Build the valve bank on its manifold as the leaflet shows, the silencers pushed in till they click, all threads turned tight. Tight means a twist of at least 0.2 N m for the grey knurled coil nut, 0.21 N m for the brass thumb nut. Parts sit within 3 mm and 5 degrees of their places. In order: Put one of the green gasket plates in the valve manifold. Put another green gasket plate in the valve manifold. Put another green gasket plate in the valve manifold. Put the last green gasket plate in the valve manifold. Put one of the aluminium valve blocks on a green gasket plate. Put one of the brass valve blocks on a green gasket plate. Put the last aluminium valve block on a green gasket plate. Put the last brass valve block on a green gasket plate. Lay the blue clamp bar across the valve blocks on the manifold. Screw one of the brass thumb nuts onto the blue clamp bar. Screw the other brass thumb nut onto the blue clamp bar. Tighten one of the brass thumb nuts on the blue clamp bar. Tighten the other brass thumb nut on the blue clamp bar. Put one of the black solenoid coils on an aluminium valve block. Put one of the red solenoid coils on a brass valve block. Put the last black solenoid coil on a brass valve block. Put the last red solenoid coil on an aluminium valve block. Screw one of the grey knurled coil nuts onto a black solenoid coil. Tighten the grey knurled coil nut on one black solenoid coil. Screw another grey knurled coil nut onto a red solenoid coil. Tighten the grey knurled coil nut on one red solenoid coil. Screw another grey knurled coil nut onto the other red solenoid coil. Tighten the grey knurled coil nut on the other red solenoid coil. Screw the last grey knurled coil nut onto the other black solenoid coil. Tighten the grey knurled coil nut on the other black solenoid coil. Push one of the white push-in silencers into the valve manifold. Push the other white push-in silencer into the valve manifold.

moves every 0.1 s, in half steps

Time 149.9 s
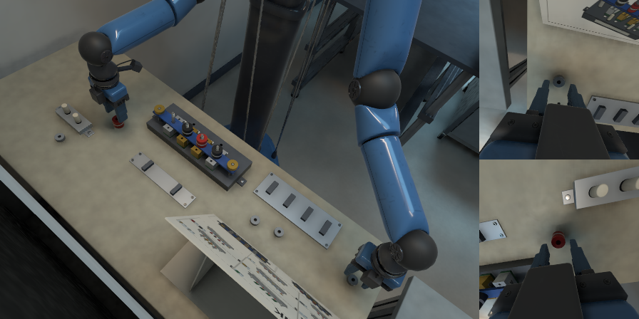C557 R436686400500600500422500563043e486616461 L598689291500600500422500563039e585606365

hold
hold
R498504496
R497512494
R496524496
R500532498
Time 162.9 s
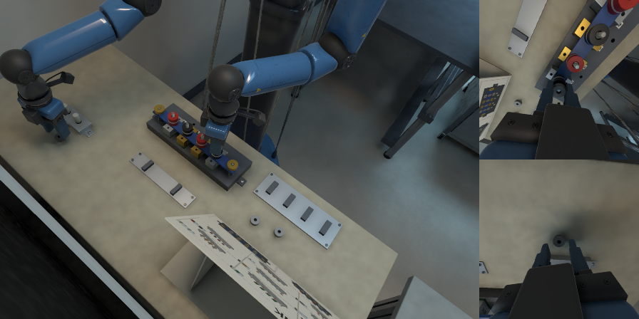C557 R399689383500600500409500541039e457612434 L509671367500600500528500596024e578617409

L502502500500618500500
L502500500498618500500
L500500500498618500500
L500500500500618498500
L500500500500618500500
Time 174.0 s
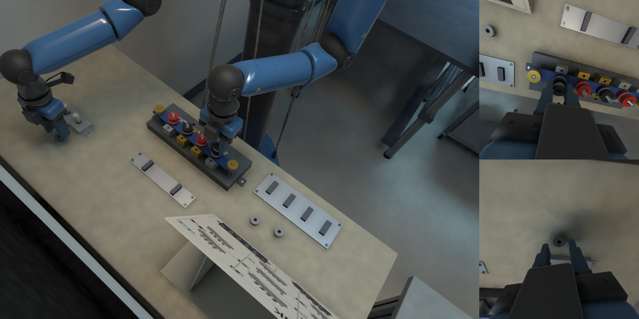C557 R399689383500600500409500541039e457612434 L510671367500600500425501566025e578617409

L500500502500618500500
L500500502500618500500
L500500500500618500500
L500500500502616500500
L500500500500618500500
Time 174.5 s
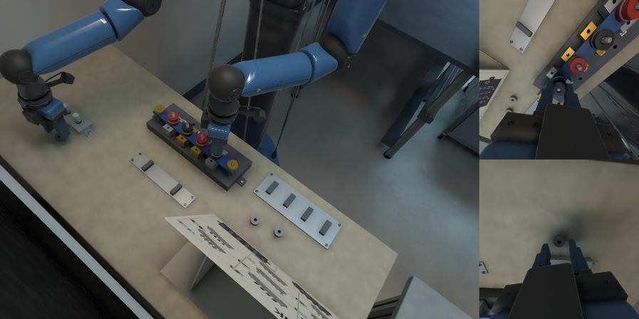C557 R399689383500600500409500541039e457612434 L510671367500600500527500596025e578617409

L500500502500618500500
L500500502500618500500
L500500500500618500500
L500500500500618500500
L500500500500616500500
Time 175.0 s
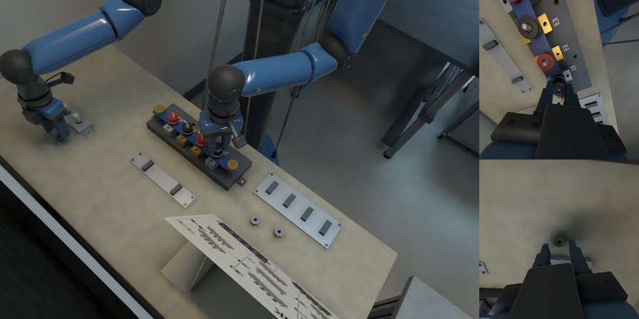C557 R399689383500600500409500541039e457612434 L509671367500600500599500517025e578617409

L500500500500618500500
L500500500500618500500
L500500500500610500500
L500500500500568500500
L500500500500524500500
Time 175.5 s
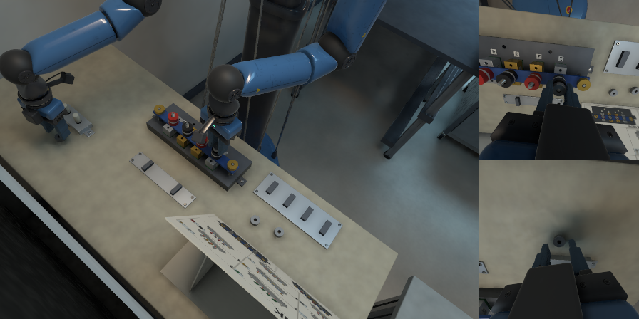C557 R399689383500600500409500541039e457612434 L509672367500600500570500429025e578617409

hold
hold
L500500500500498500510
L500500500500490500506
L500500500500448500500
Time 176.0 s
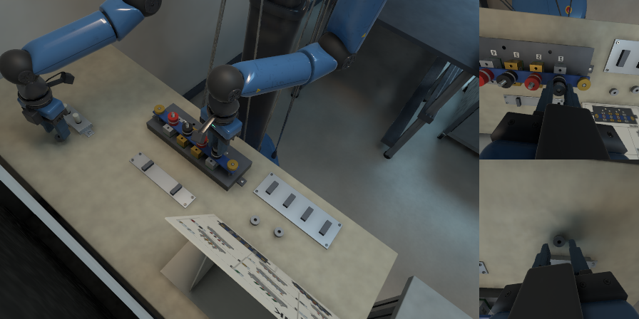C557 R399689383500600500409500541039e457612434 L509672367500600500575500434027e577617409

L500500500500406500500
L502500500500386500500
L502500500500382500500
L500500502500382500500
L500500502500384500500
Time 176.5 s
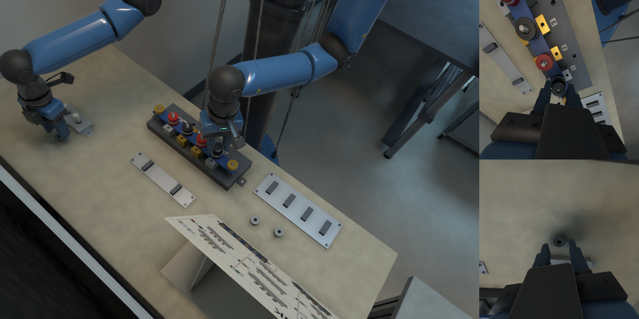C557 R399689383500600500409500541039e457612434 L510672367500600500594500535031e578617409

L500500500500382500500
L500498500500382500500
L500498500500382500500
L500500500500384500500
L500500500500384500500
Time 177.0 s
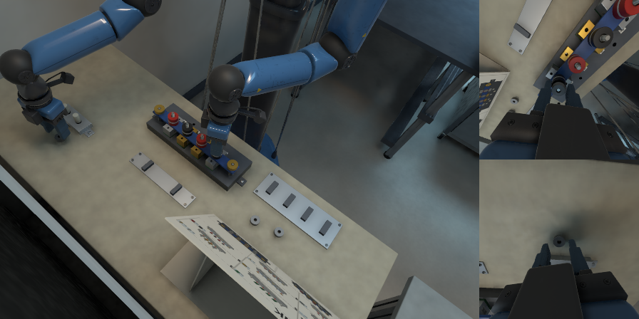C557 R399689383500600500409500541039e457612434 L510672367500600500520500598031e578617409

L500500500500382500500
L500500500500382500500
L500500500500382500500
L500498500500382500500
L500498500500382500500
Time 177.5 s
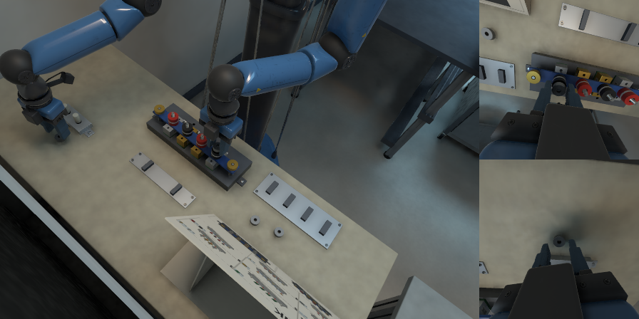C557 R399689383500600500409500541039e457612434 L510672367500600499414501551031e578617409

L500500500500382500500
L500500500500382500500
L500500500500384502500
L500500500500384502500
L502500500500382500500
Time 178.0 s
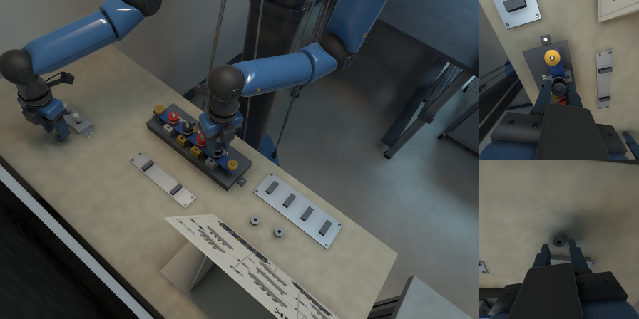C557 R399689383500600500409500541039e457612434 L509672367500600500416500445031e578617409

L500498500500382500484
L500500500500384500500
L500500502500398500500
L500500502500482500500
L500498500500572500500
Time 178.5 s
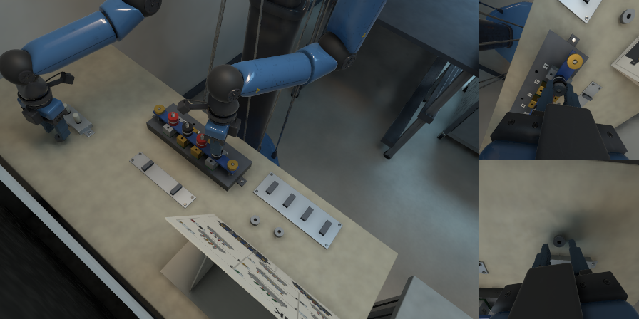C557 R399689383500600500409500541039e457612434 L509672367501600500462500408024e578617409

L500498500500610500500
L500500500500616500500
L500500500500618500500
L500500500502618500500
L500500500502618500500
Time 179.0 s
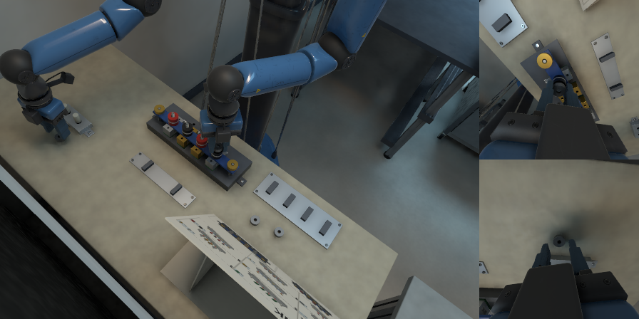C557 R399689383500600500409500541039e457612434 L510672367500600500400500493024e578617409

L500500502500618500500
L500500502500618500500
L500500502500618500500
L500500500500618500500
L500500500500618500500
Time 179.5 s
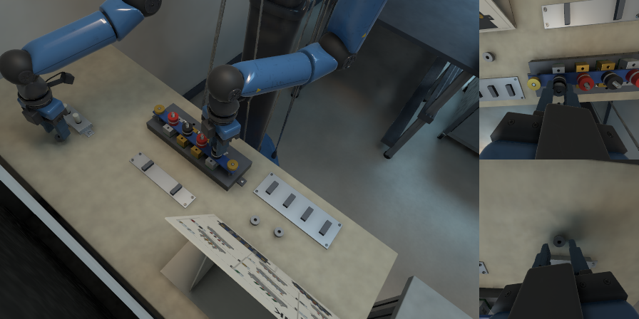C557 R399689383500600500409500541039e457612434 L509672367500600500451501587024e578617409

L500500500502618500500
L500500500500618500500
L500500502500618500500
L500500502500618500500
L500500500500618500500
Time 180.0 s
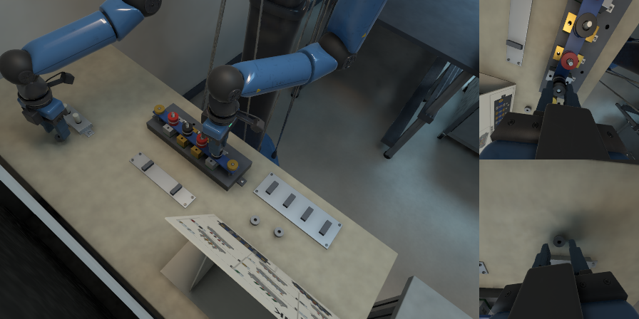C557 R399689383500600500409500541039e457612434 L509672367500600500548500588024e578617409

L500500500500616500500
L500500500500618500500
L500500500500618500500
L500500500500618500500
L500500500500618500500
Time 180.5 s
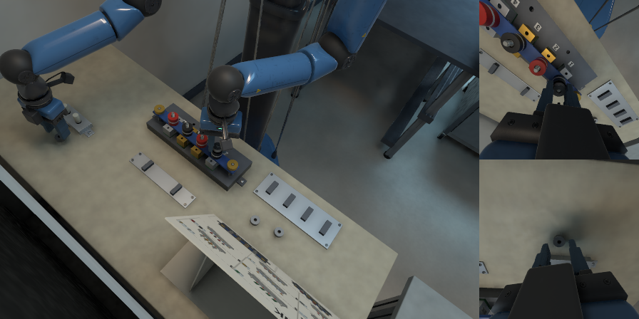C557 R399689383500600500409500541039e457612434 L510672367500600500599500483024e578617409

L500500500500618500500
L500500500500608500500
L500500500500566500500
L500500500500524500500
hold
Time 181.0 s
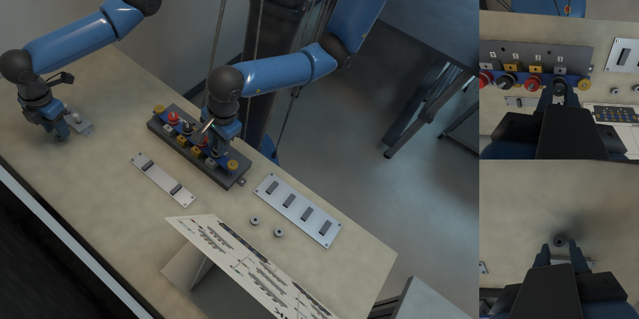C557 R399689383500600500409500541039e457612434 L510672367500600500569500428024e578617409

hold
L500498500500498500510
L500498500500490500507
L500500500500450500500
L500500500500406500500
L500500502500386500500
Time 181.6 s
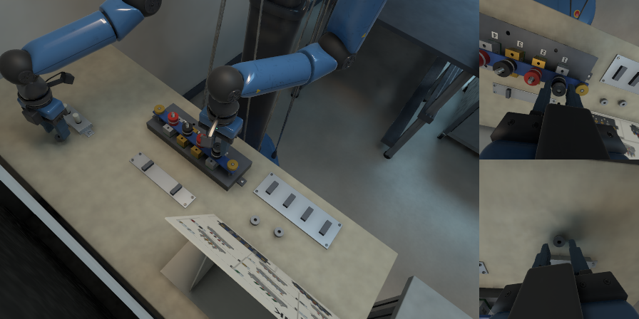C557 R399689383500600500409500541039e457612434 L509672367500600500591500459031e578617409

L500498502500384500500
L502498500500382500500
L502500500500382500500
L500500500500382500500
L500500500500384500500
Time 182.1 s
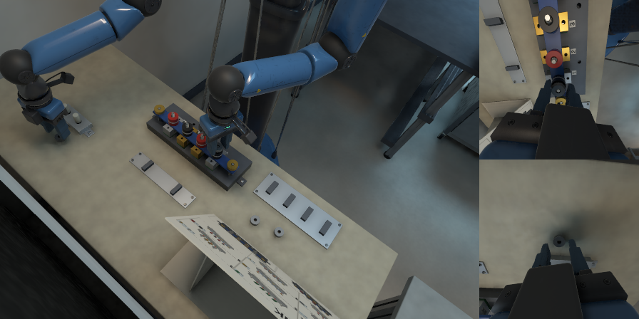C557 R399689383500600500409500541039e457612434 L510672367500600500584500555031e578617409

L500500500500382500500
L500500500500382500500
L500500500500384500500
L500500500500382500500
L500498500500382500500
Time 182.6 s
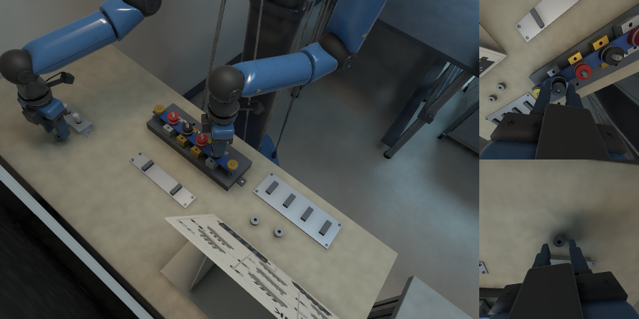C557 R399689383500600500409500541039e457612434 L510672367500600500476500597031e578617409

L500498500500382500500
L500500500500384500500
L500500500500384500500
L500500500500382500500
L500500500500382500500
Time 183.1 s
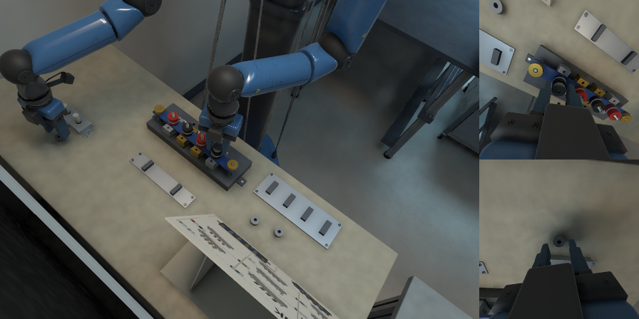C557 R399689383500600500409500541039e457612434 L509672367501600500405501531031e578617409

L500500500500382500500
L500498500500382502500
L500498502500382502500
L502500502500384500500
L500500500500384500500
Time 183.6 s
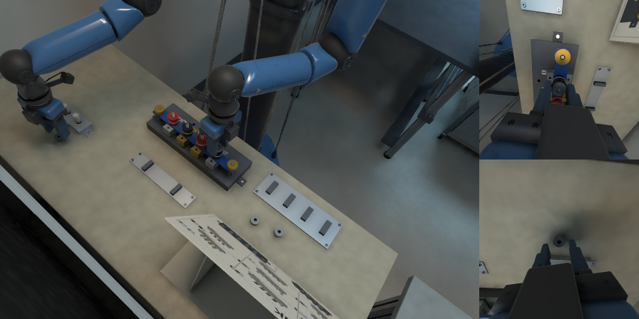C557 R399689383500600500409500541039e457612434 L509672367500600500431500428031e578617409

L500500500500382500483
L500500500500382500500
L500500500500400500500
L500498500500482500500
L500498500500570500500
